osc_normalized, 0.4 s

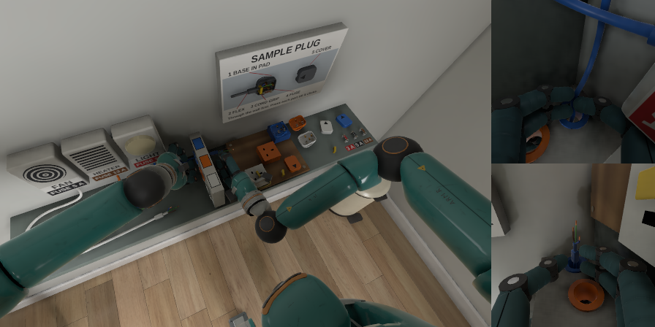R 532 12 55, 97 18 -18, -18 -1 -98, 13, tips 0 -15 145, 12 15 146, -12 16 146. L 565 105 41, 58 -36 -74, 81 9 59, 0, tips 0 9 130, 12 -7 131, -12 -8 132. Base. Camera 212 94 633, 43 -21 -88, -35 -93 5

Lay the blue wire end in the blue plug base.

[-0.003, 0.005, 0.007, 0.005, -0.035, 0.000, 0.71, 0.000, 0.000, 0.000, 0.000, 0.000, 0.000, 0.000, 0.000, 0.000, -0.018, 0.004, 0.018, -0.006, 0.105, 0.075, 0.99, 0.000, 0.000, 0.000, 0.000, 0.000, 0.000, 0.000, 0.000, 0.000, 0.000, 0.000, 0.000]
